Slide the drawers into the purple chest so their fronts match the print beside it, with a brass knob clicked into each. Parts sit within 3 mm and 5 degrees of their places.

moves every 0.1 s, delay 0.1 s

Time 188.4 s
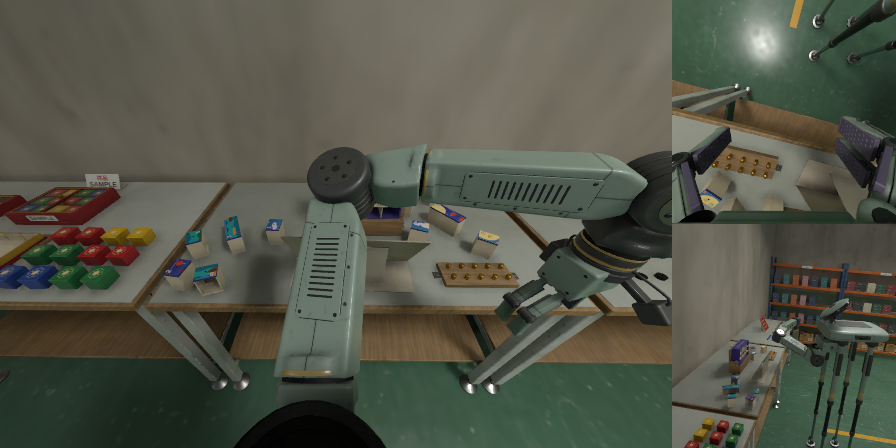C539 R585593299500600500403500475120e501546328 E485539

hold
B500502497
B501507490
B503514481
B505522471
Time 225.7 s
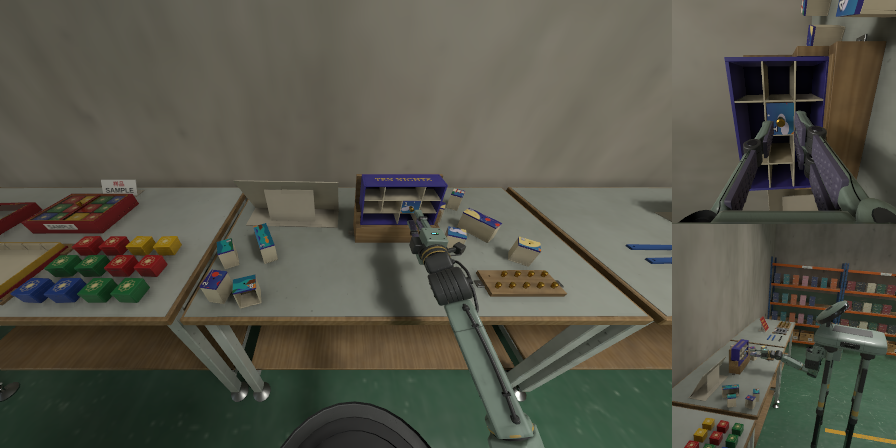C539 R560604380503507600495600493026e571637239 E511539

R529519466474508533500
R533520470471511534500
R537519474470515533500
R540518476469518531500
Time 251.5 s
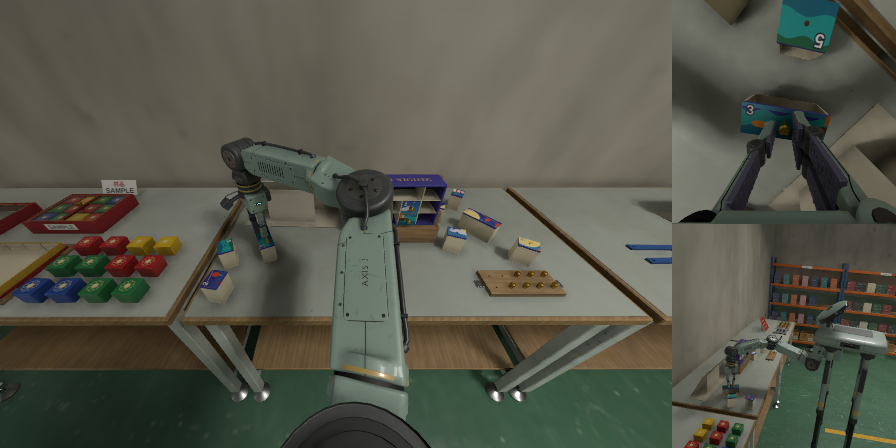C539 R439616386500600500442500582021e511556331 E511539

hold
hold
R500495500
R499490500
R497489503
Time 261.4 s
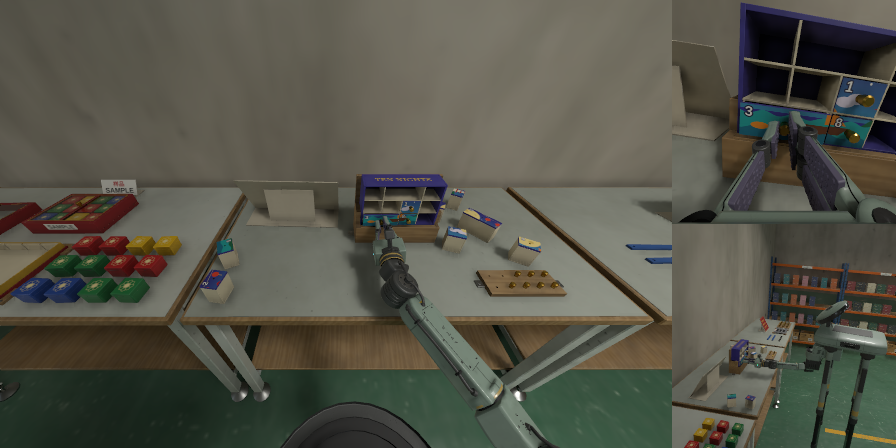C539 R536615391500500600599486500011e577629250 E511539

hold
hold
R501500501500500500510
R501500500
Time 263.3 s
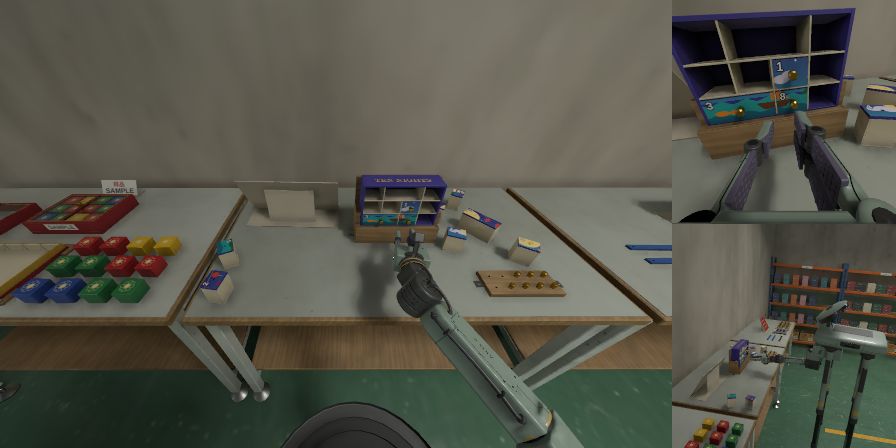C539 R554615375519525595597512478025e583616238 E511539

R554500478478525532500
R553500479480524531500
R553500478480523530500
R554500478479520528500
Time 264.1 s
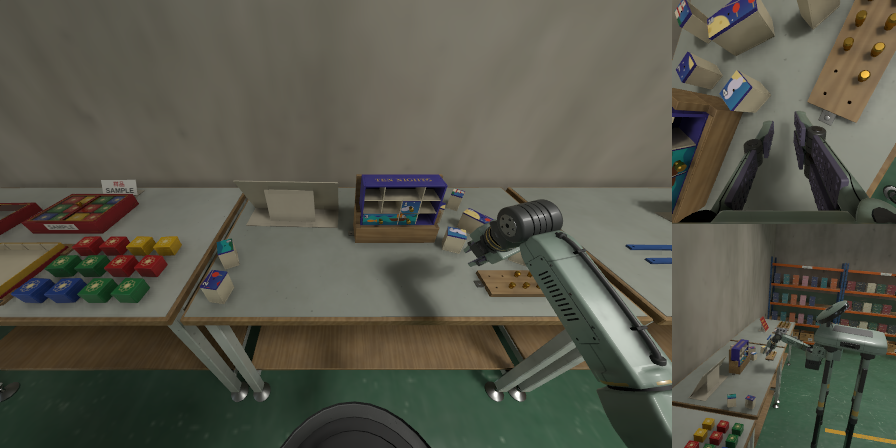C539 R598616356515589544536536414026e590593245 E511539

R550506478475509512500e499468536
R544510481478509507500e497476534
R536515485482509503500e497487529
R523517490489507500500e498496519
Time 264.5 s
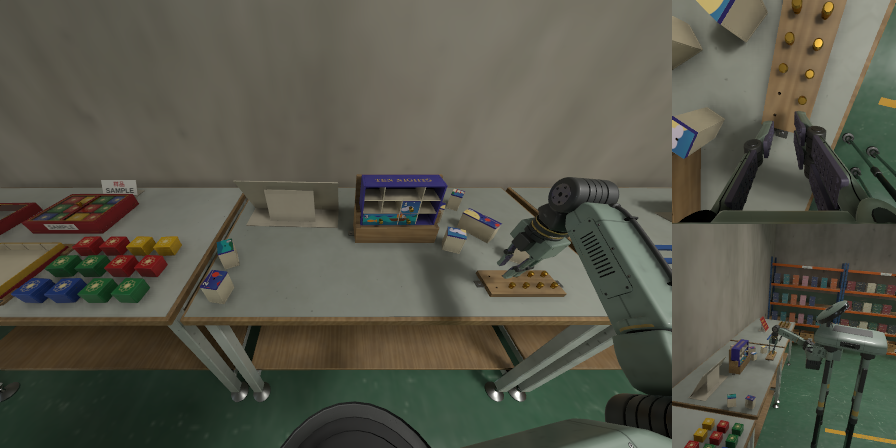C539 R617618347500599511519511402026e590582258 E511539

R512515495494504499500e499502508
R504509499e500502502
R501504500
hold
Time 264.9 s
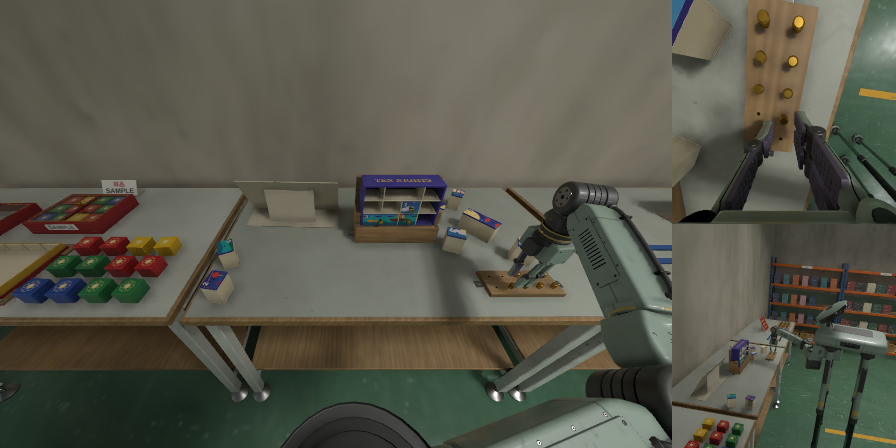C539 R623624345499600500513500401025e589581263 E511539

hold
hold
R500507501
R500514501
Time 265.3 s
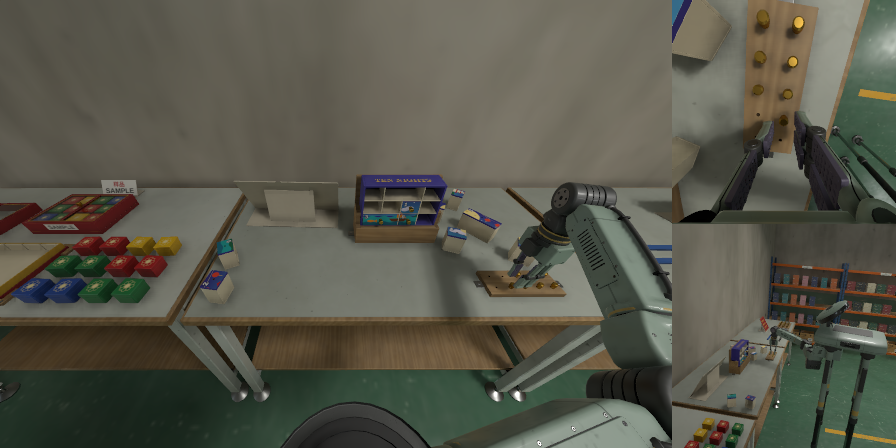C539 R623624345500600500513500401025e589581263 E511539

R500517501
R500514500
R500509500
R500505500
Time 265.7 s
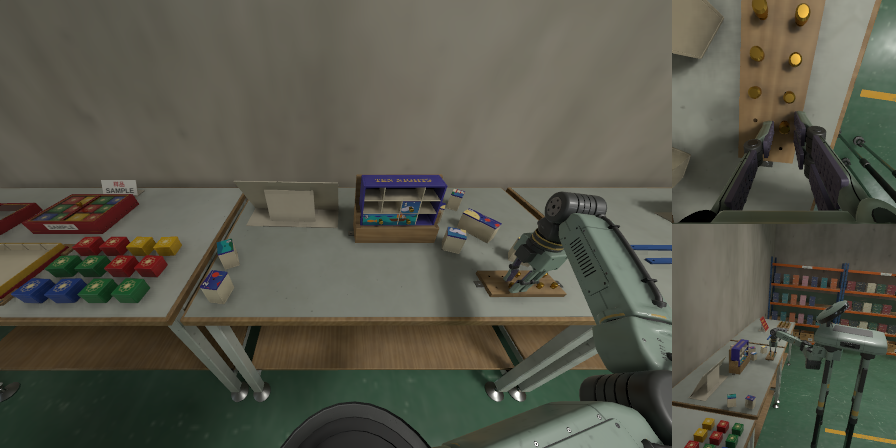C539 R623630345500600500513500401025e589584263 E511539

hold
hold
R500500500500500500474
hold
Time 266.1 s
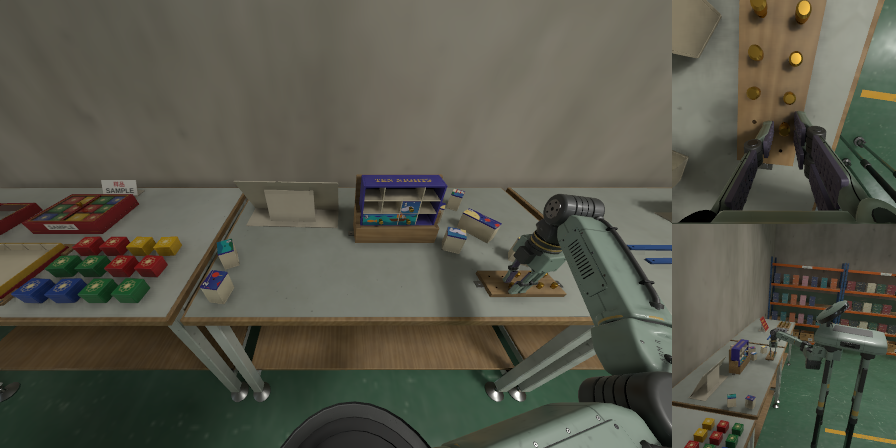C539 R623631345500600500513500401025e589585262 E511539

hold
hold
hold
hold
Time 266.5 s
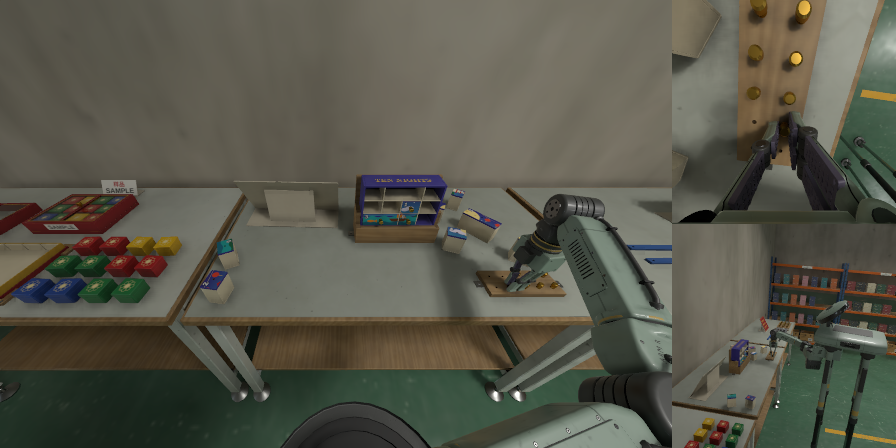C539 R623631345500600500513500401011e589585263 E511539

hold
hold
R500492500
R498484500
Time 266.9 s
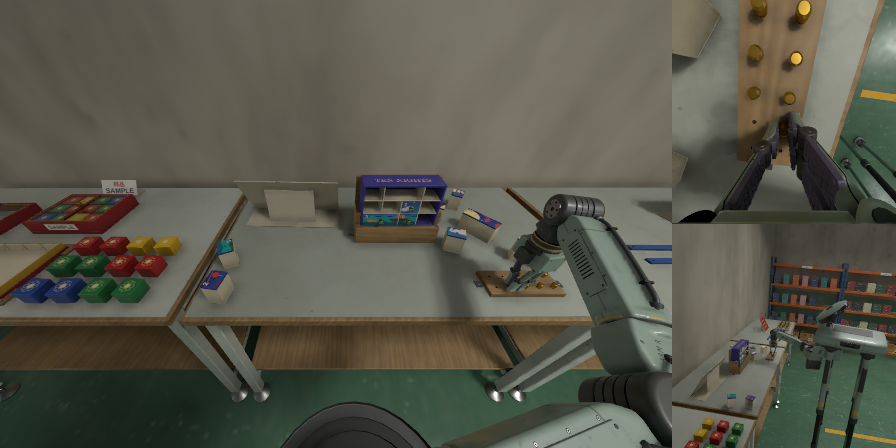C539 R623631345500600500513500401011e589585263 E511539

R487475500500499500500
R473472499500497500500e502479491
R455474498500493500500e503476484
R440479497500489500500e502473482
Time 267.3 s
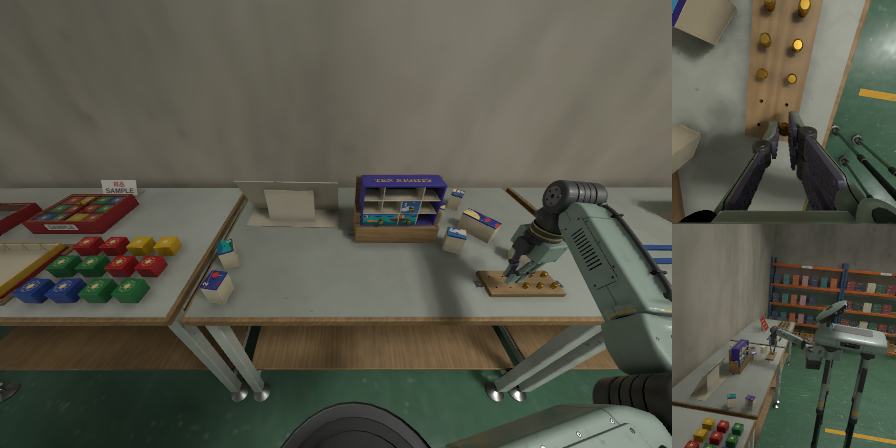C539 R616621345501600500516500401011e589581261 E511539

R431487497499486501500e501481486
R429491497499483501500e500485492
R428493497500482502500e498481496
R429494497500481502500e497482502
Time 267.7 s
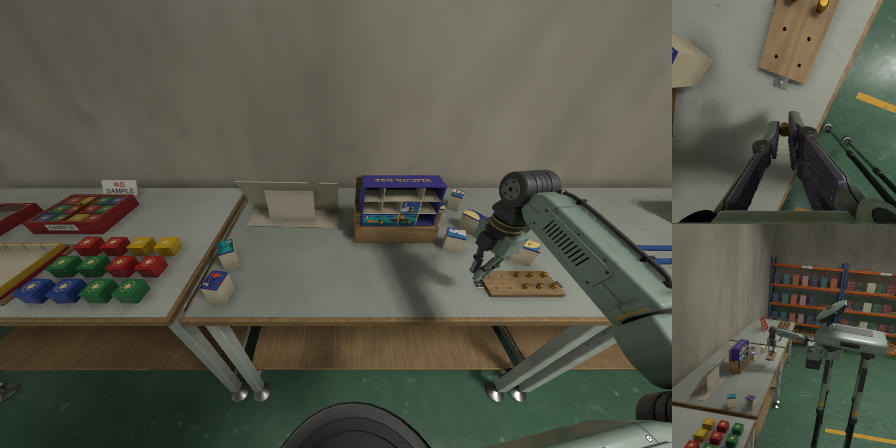C539 R585615344501600501539500408011e590570255 E511539

R429495497499481501500e497489509
R429495498499481501500e497495516
R428495498499481501500e496497522
R429495498500481501500e495496524
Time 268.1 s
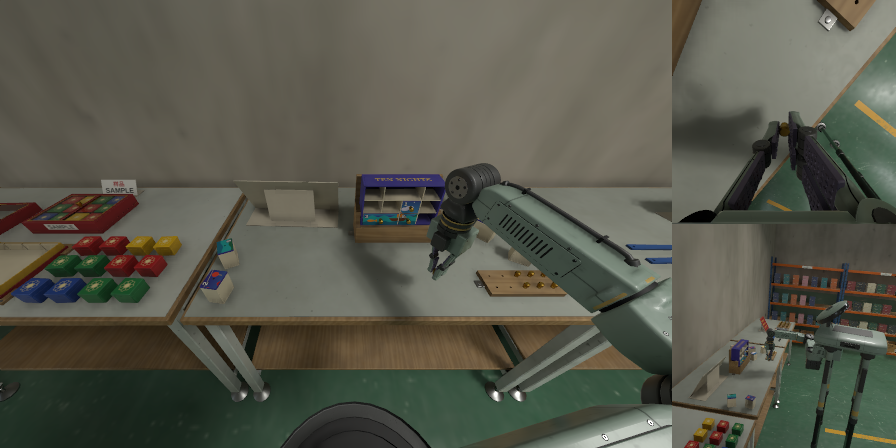C539 R559613343501600500559499419011e589566258 E511539

R428496498500481501500e492495531
R429496498500481501500e489495536
R430496498500482501500e486495540
R427496498500481501500e482493544
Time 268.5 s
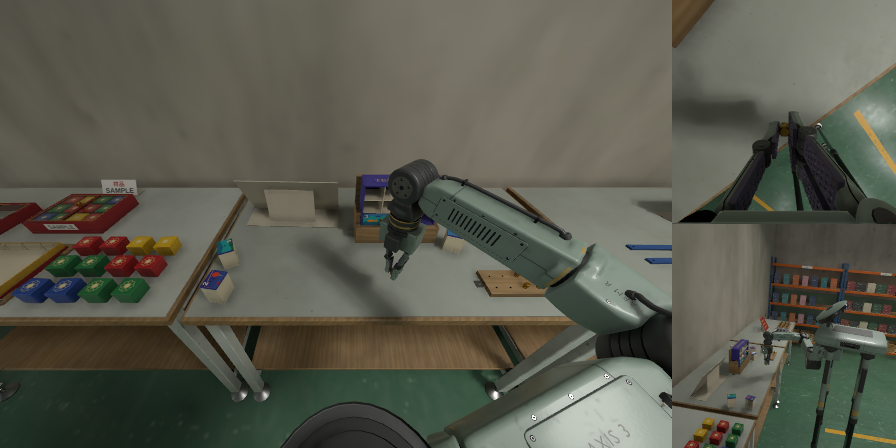C539 R527611342501600500580499440011e584563274 E511539

R428496498500481501500e477492547
R428495499500481501500e472492550
R430495499500482501500e468492549
R430496499500482501500e463493549
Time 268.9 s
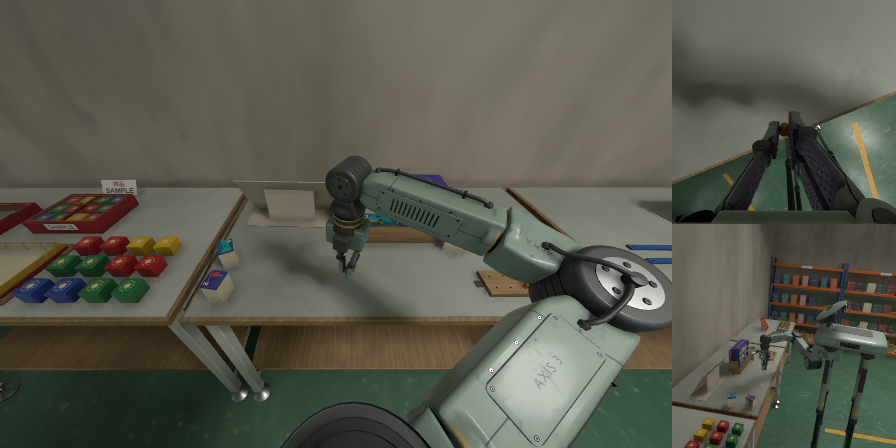C539 R501610342501600500592499460011e577561289 E511539

R428496499500481501500e455493550
R430496499500481501500e452494546
R429496499500481501500e447494544
R430496499500482501500e443496540
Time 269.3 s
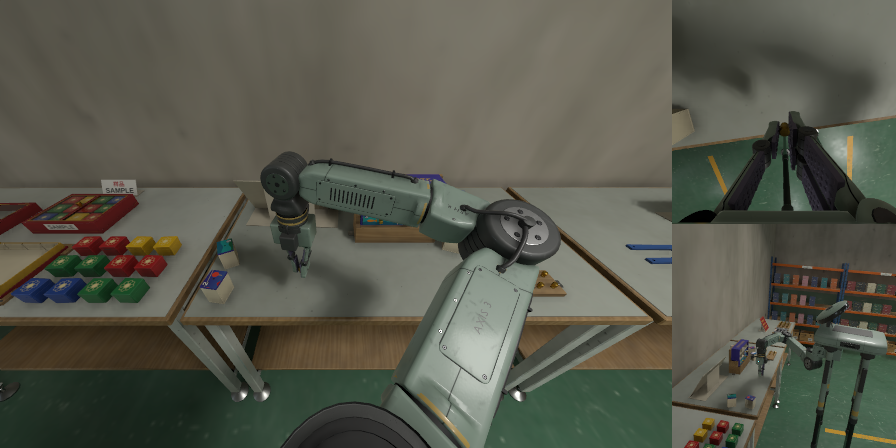C539 R472608341500600500599500486011e559557309 E511539

R428496500500481500500e439495536
R430497500501482500500e437499531
R429497500501482501500e436498525
R431499500500483501500e436501520
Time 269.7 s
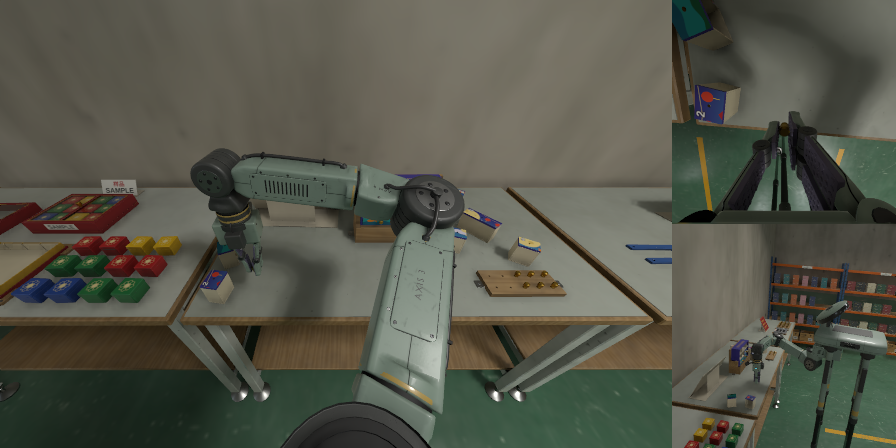C539 R443606341501600500599499512011e534555325 E511539

R437502501500485501500e441502514
R447506501501488501500e451505509
R466509502501493501500
R482510502501496501500
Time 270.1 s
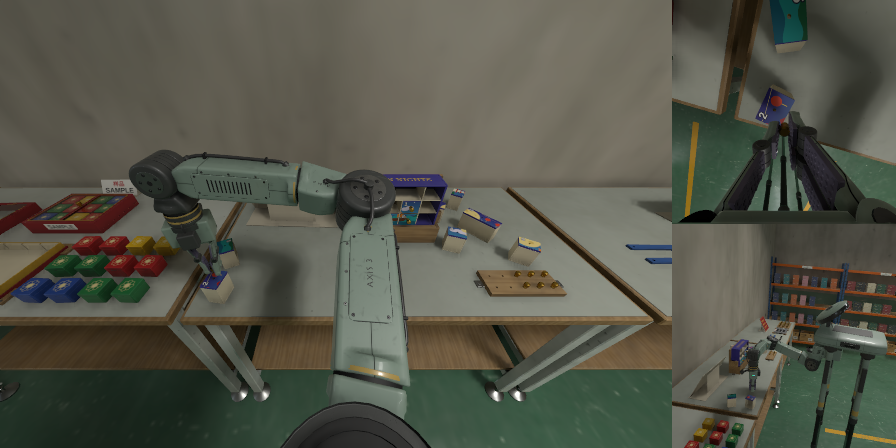C539 R419608341501600500595499532011e510556331 E511539

R494508502
hold
hold
hold
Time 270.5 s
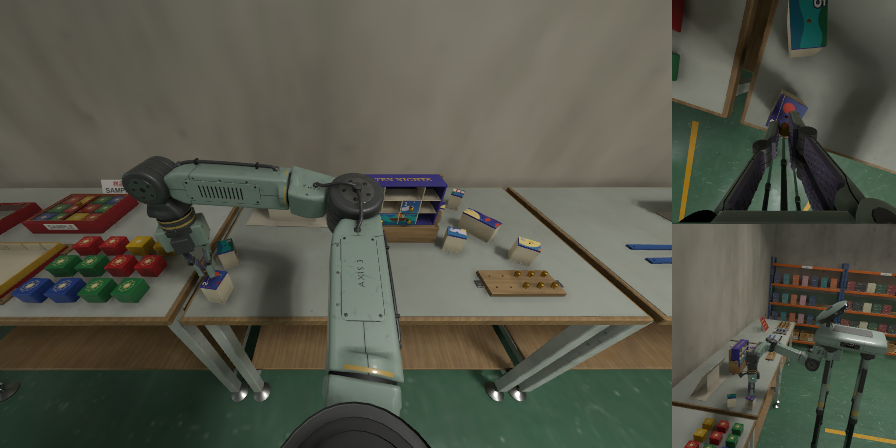C539 R416610342500600500594500534011e505558332 E511539

hold
R501503502
R501507503
R501509503
R501510501
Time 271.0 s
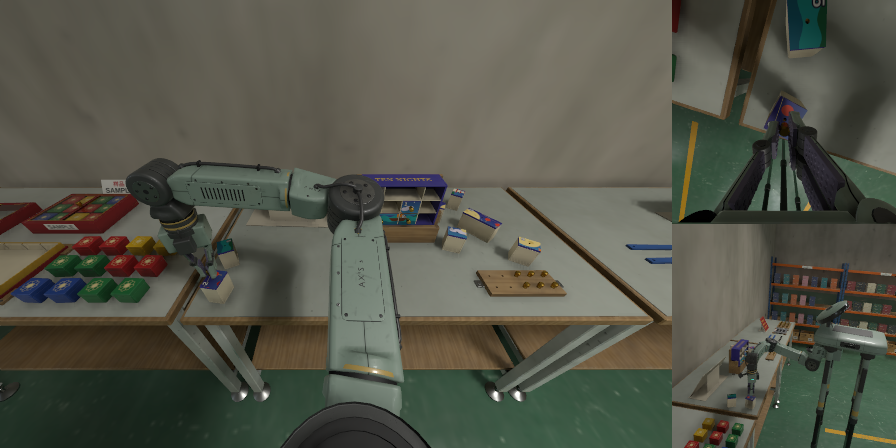C539 R416612342500600500594500534011e506559332 E511539

R500510500
R500510500
hold
R500502500
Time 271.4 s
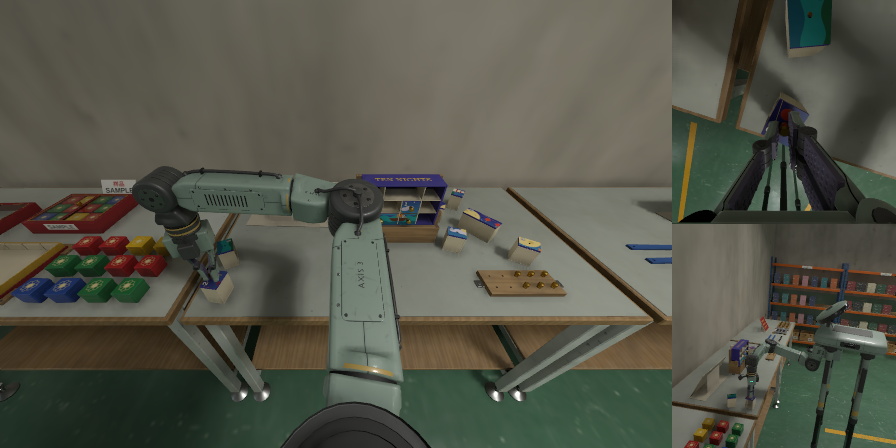C539 R416616343500600500594500534011e506561333 E511539

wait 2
R500503500
R500507500e501500500
R500510500
R500513500
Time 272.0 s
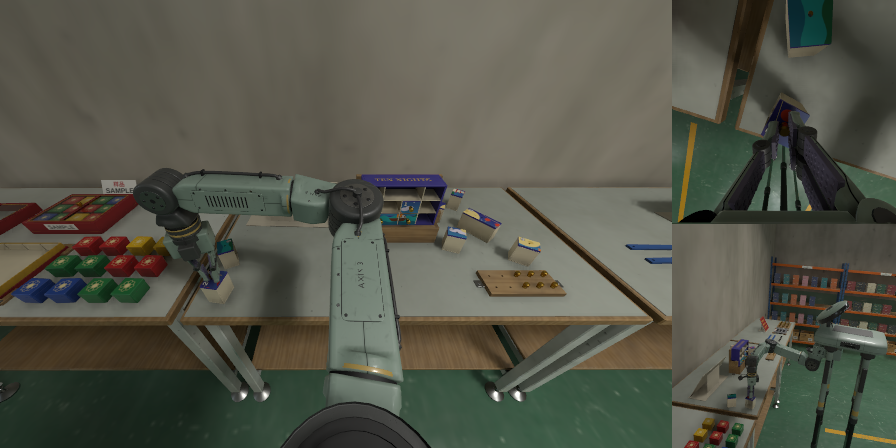C539 R416616343500600501594500534011e506561333 E511539

R500513500
hold
hold
hold
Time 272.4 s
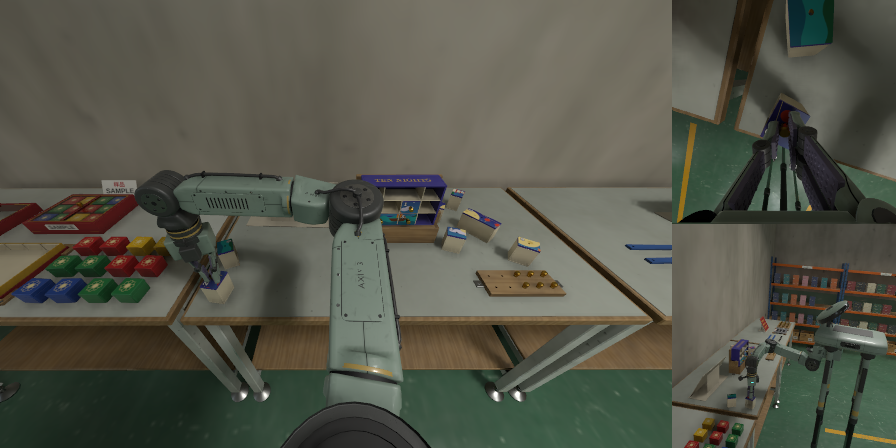C539 R416617343500600501594500534011e506561333 E511539

R500498500
R502486500
R511472500499501500500e510485496
R525465500500502500500e522480493
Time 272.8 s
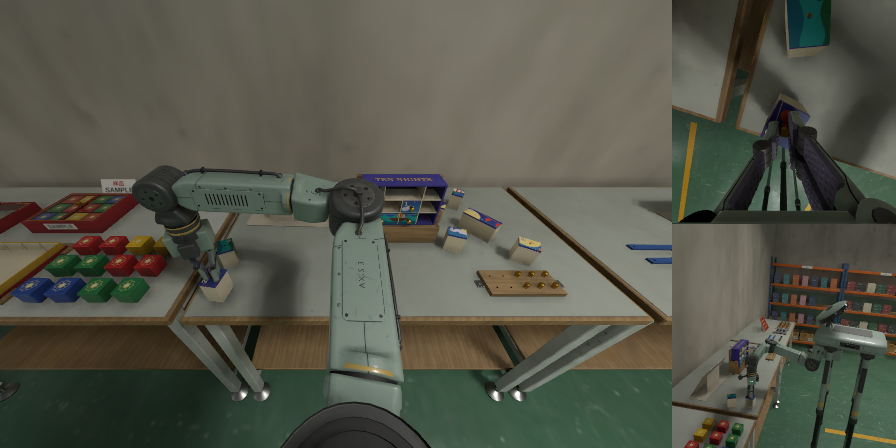C539 R418612342500600500594500533011e508559332 E511539

R543465502500506500500e539482490
R557471504500511500500e552487486
R565477506499515500500e558489482
R567482506499518499500e558492478
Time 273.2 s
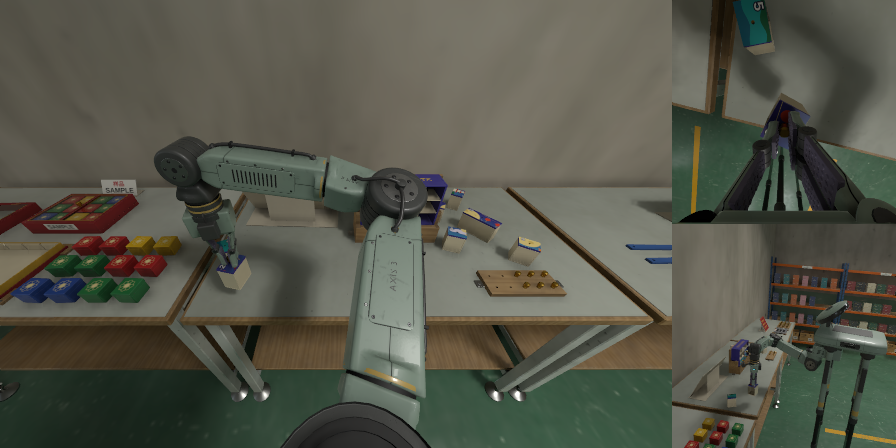C539 R435601343499600501597501523011e521554329 E511539

R570486508500520499500e557494474
R569491508501520499500e556497470
R570493510506521500500e557497463
R571495511511521501500e558498455
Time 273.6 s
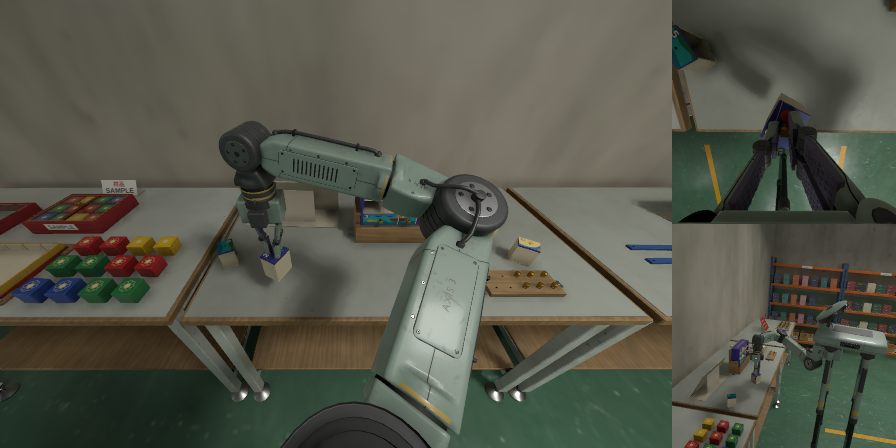C539 R464596346500600502600501496011e545552318 E511539

R570496512519521502500e560501446
R569497512524520504500e558507439
R569497512527519505500e557517432
R570498513528519507500e552528427
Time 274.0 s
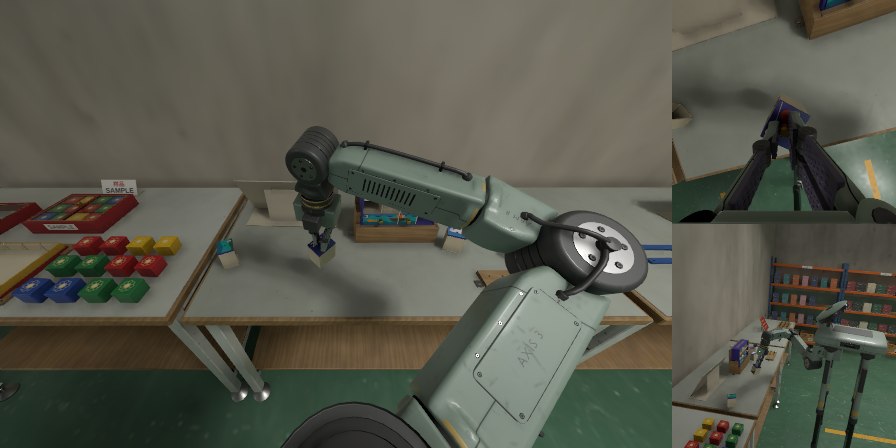C539 R492594351499595531594511468011e569553297 E511539

R569499513529518509500e544540424
R570499514530518511500e537552420
R568499513529516513500e526566421
R570499514529515515500
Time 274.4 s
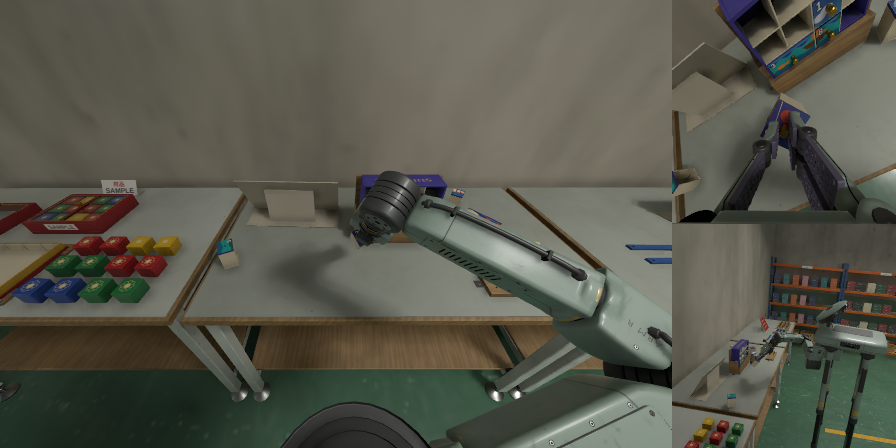C539 R521593356500575566581539456011e588568266 E511539

R569499514529512515500
R569498515530511516500
R568497516530509517500e473587450
R567497517529506516500
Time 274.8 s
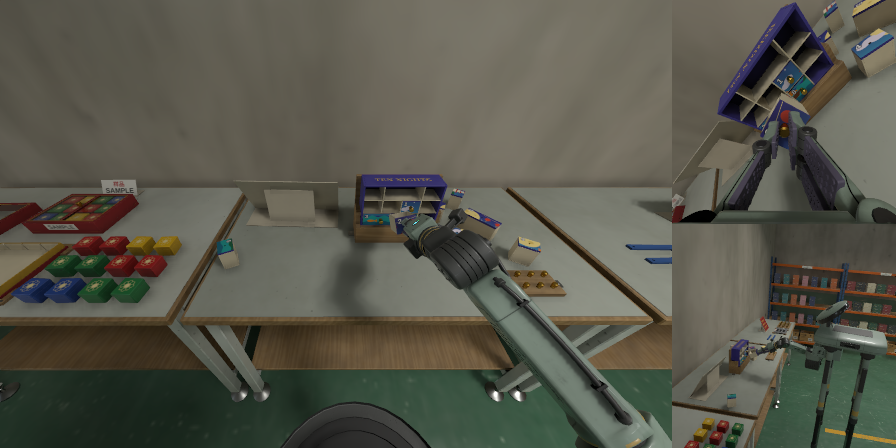C539 R549592362500541591561572467011e588602237 E511539

R559496519527503511500
R549496520524502507500
R531497520517501504500
R515499517510500502500
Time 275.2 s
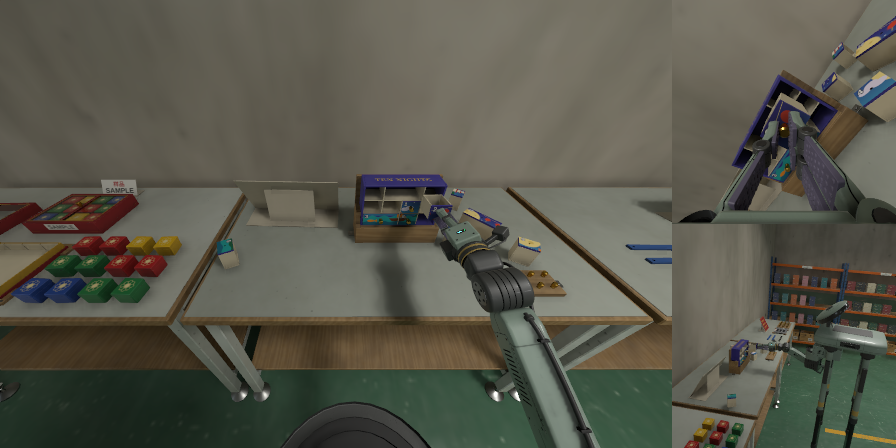C539 R572590369500506600549587494011e577627227 E511539

R504500511505500500500
hold
hold
hold
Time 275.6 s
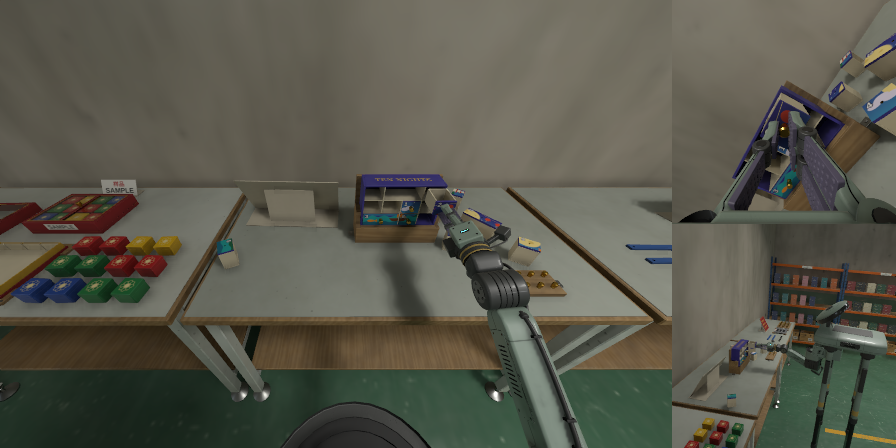C539 R574590372501500600548587500011e575630230 E511539

hold
R498501504500501500500
R498501507
R498502509500501500500
R500501508
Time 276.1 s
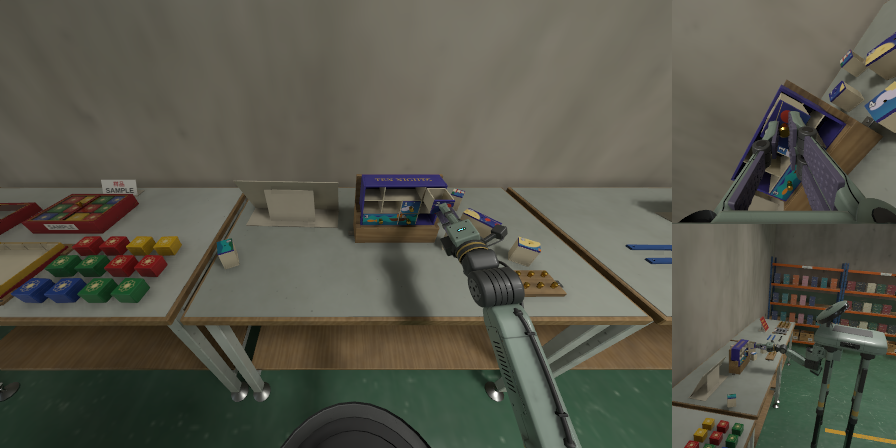C539 R573590374501500600548588499011e574632232 E511539

R500500505
hold
hold
R500500500
R500500502
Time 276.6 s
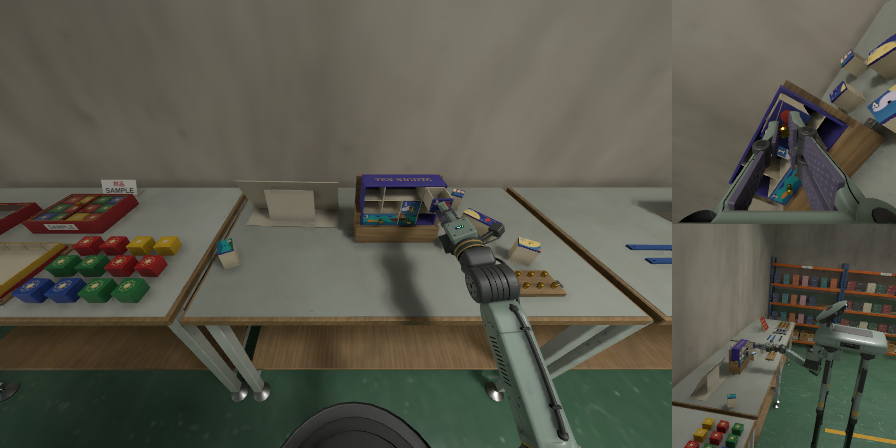C539 R573590376502500600548588499011e574632234 E511539

R500500509
R500500517
R499500524
R500500527
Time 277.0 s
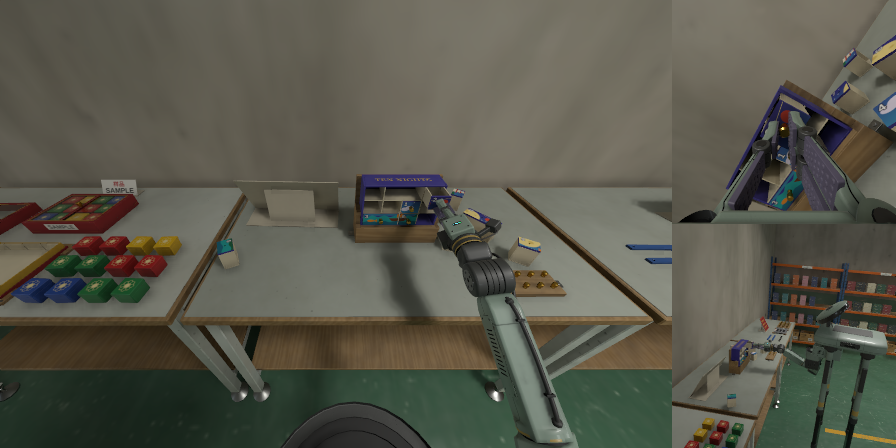C539 R573590381502500600548588499011e575632238 E511539

R500500526
R500499523
R499500517
R499500512
